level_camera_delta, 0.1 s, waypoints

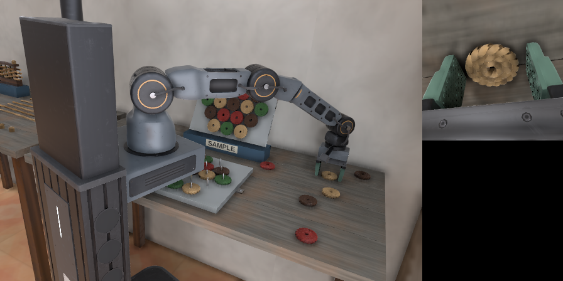R 451 509 1010, 0 100 0, -89 0 45, 68. Base. Camera 524, 2 37 93, 100 -6 0

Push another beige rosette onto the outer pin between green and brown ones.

R500500500500500500460 B500500500
